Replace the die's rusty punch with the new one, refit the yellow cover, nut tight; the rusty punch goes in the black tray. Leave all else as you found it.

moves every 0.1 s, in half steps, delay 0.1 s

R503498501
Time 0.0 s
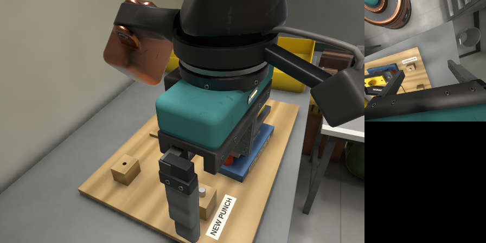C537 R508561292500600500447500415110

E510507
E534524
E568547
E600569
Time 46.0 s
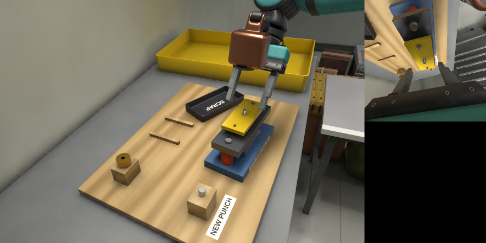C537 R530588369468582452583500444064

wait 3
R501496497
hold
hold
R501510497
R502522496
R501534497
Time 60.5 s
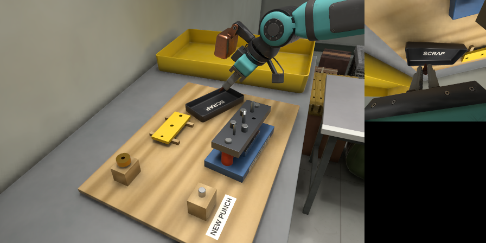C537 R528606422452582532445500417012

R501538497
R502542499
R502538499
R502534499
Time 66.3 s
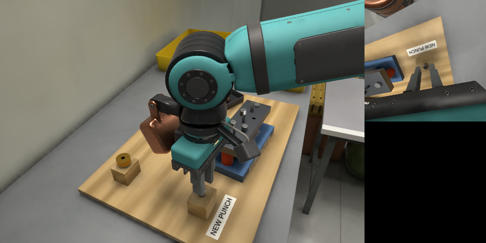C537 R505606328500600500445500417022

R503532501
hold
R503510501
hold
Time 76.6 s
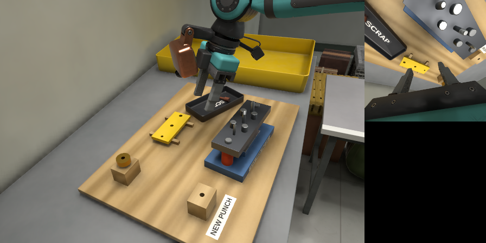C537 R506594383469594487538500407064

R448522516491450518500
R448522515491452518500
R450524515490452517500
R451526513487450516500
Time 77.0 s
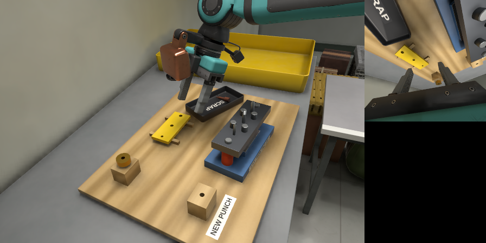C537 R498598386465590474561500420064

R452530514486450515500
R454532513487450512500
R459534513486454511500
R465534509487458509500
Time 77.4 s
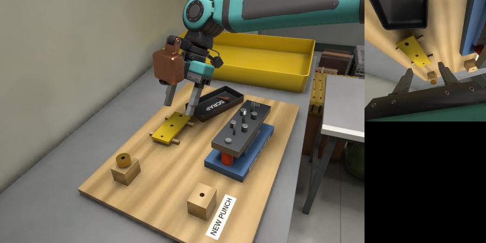C537 R490603388468585459579500439064

R475536507489468509500
R483534504492478506500
R491524501495486503500
R496512500
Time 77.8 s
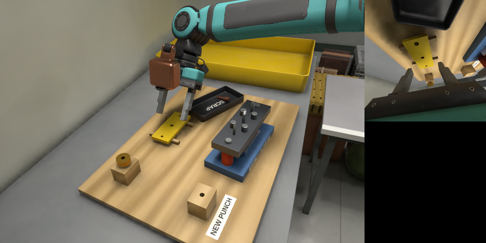C537 R487609389472582450587500451064

hold
R500500500500500500500
hold
R502498499
R502500499
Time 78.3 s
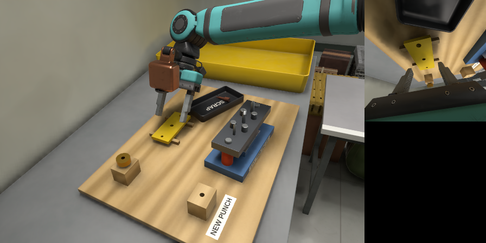C537 R487610389473582449588500452064

R502510499
R502522499
R502532499
R502536499
R502536499
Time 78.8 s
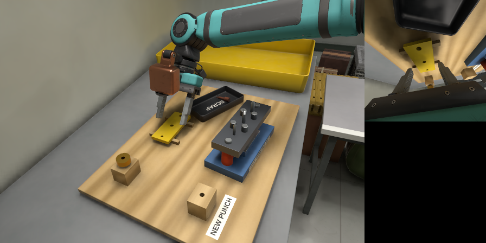C537 R487613389473582449588500452064

R502532499
R502522499
hold
hold
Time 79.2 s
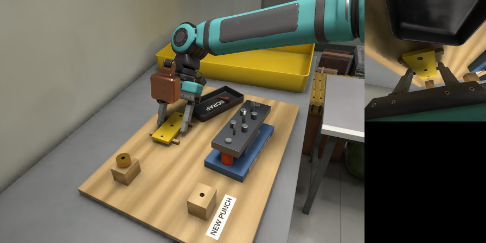C537 R487618389473582449588500452064

hold
hold
R502498499500500500482
hold
hold
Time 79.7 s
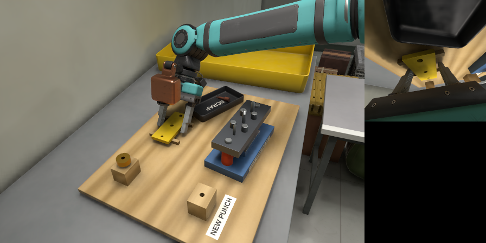C537 R487619389473582449588500452051

hold
hold
R501498497500500500493
R501498497500500500504
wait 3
R502498499
hold
hold
R502484499
R504468498
R511440494
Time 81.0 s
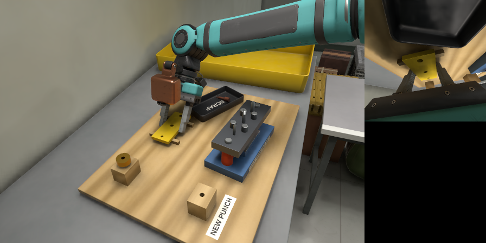C537 R487618389473582449588500452052

R522414490501502502500
R544396481501504502500
R566392471500506500500
R590396460500506500500
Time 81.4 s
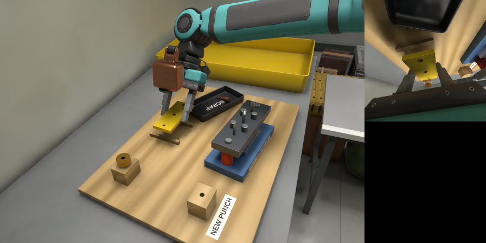C537 R492605387472582450587500451052

R604406453500506500500
R613416448500506500500
R619426446500506500500
R622436443500506500500
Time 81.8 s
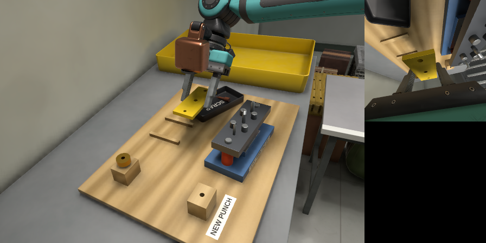C537 R508592380470582451585500448052

R623448444500506500500
R611470447498506501500
R595490456
R568512468499504498500
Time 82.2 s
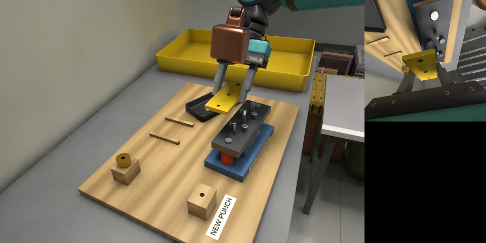C537 R525586371468582452584501445052

R543524481
R522522490
R509512496500500500500
R505502497
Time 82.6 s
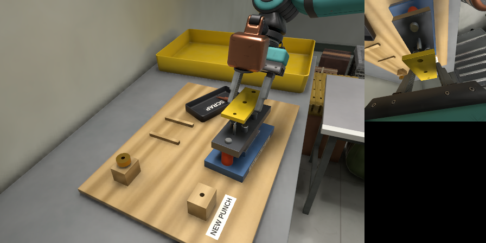C537 R530590369468582452583500444052

hold
hold
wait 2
R502498499
R503502501
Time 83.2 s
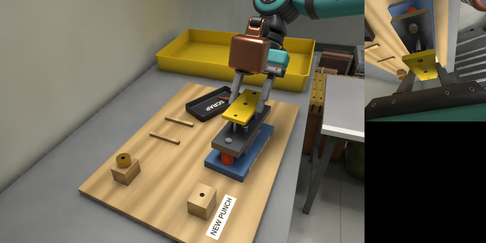C537 R530590369468582452583500444052

R503506501
R503508501
R502510499
R502510499
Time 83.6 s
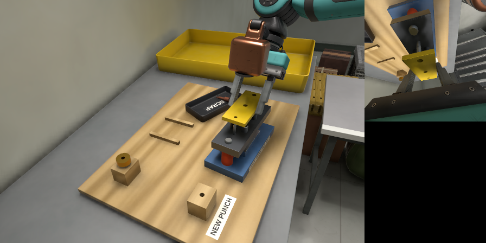C537 R530592369468582452583500444052

R502512499
R502512499
R502512499
R502510499
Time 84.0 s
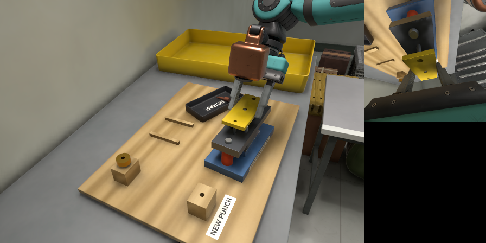C537 R530594369468582452583500444052

R502510499
R502510499
R502512499
R502512499
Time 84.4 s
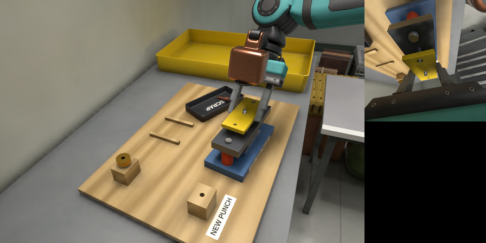C537 R530597369468582452583500444052

hold
hold
R502496499
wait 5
R502498499500500500510
hold
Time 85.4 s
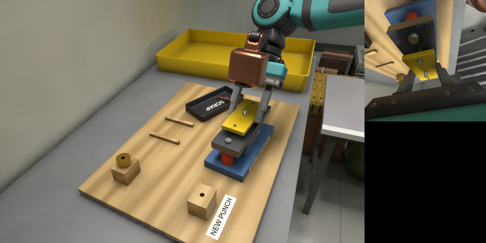C537 R530597369468582452583500444053

hold
hold
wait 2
R502484499
R500470500
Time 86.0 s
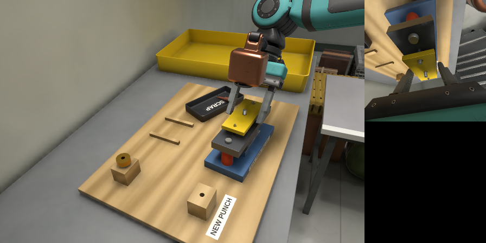C537 R530597369468582452583500444062

R496452498502500499500
R487442494503498498500
R463440488508496494500
R436450480516492492500
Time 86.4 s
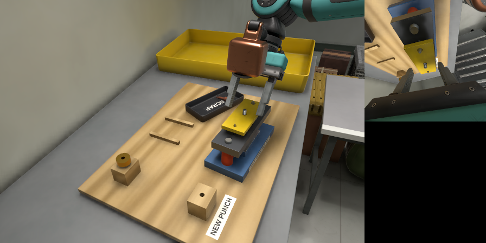C537 R529589369469583453584500445062

R406464473521488488500
R386480467526484485500
R373492463528482485500
R368502462529482485500
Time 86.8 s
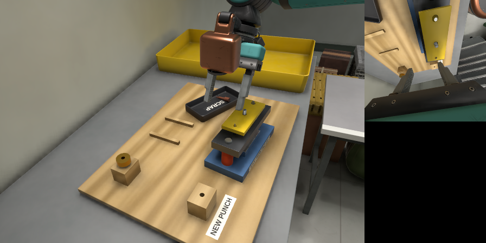C537 R513585364479590462587500451062

R368510461529482486500
R369514461529484487500
R370518462531484487500
R368522463532484487500
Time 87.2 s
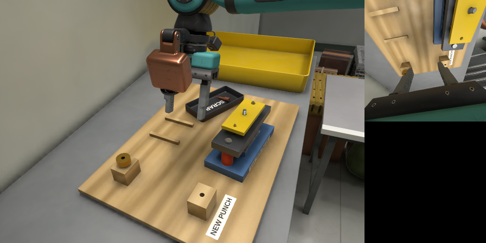C537 R492587359489596476591500460062

R370530464532482488500
R372536464530482490500
R384546468529484491500
R401552472527486492500
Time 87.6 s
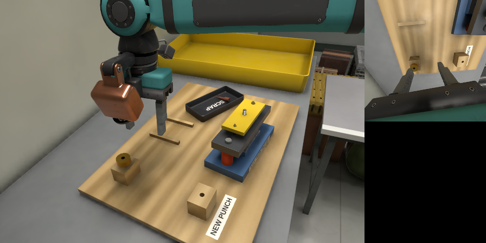C537 R472593353497600491595500468062

R430552481520490496500
R458546488512492498500
R482530495
hold
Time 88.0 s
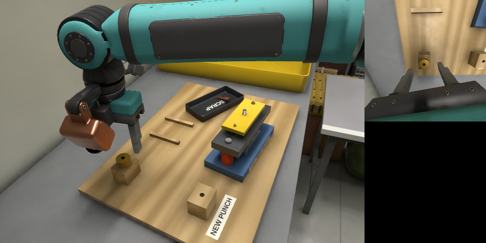C537 R463600351500600500596500473062

hold
R500500500500500500500
hold
hold
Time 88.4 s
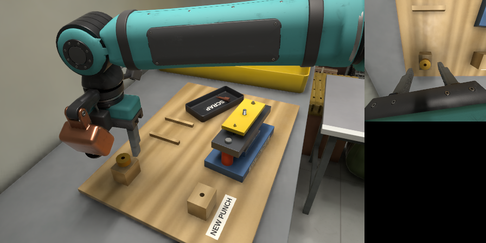C537 R463601351500600500596500473062

R502508499500502500484
R502518499
R502530499500504500500
R502536501
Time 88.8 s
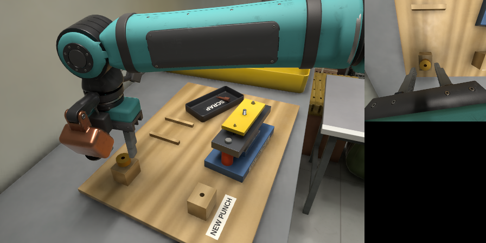C537 R463604351500600500596500472046

R502534501
R504530501
R502520501
hold
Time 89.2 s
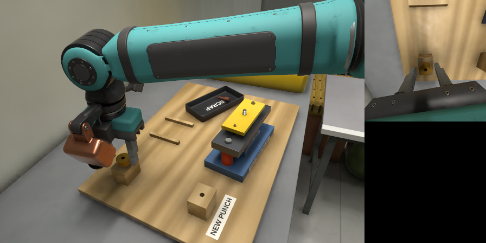C537 R463609351500600500596500471046

hold
hold
hold
R504498499500500500480
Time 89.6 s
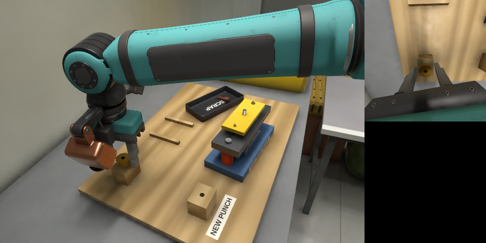C537 R463610351500600500596500471046

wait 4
R502496501500500500495
R502496501500500500504
hold
hold
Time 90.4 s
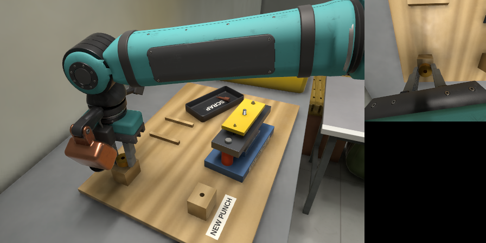C537 R463610351500600500596500471030

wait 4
R504480501
R509464503
R528442508
R552428514
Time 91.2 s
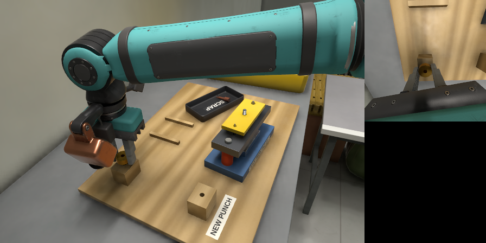C537 R464606351500600500596500471030

R582420523
R607422529
R625432536
R632440538500498500500
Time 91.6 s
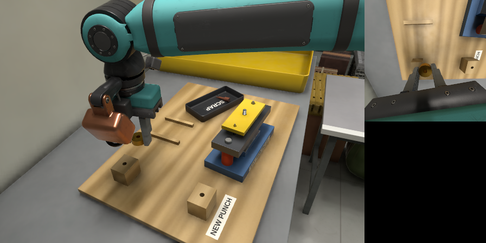C537 R477595355500600500596500471030

R637446538
R640452538
R642456538
R645462539
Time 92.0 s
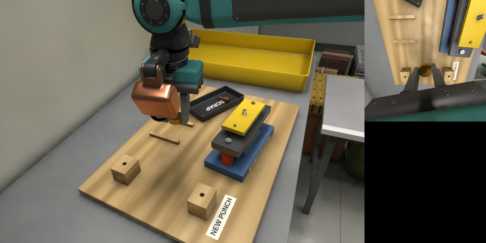C537 R498588361500600500596500472030

R645468539500498500500
R643476540
R633490535
R617504532
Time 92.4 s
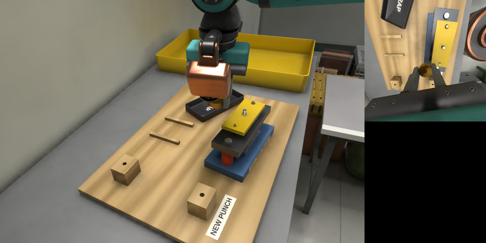C537 R520584367499600500596501473030

R585520522
R554528514
R529524507
R513514503
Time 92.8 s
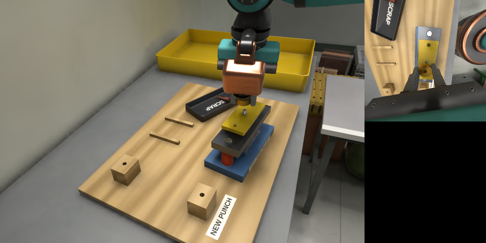C537 R530588370500600500596500473030

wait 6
R501498498
hold
hold
R502500499
R502502499
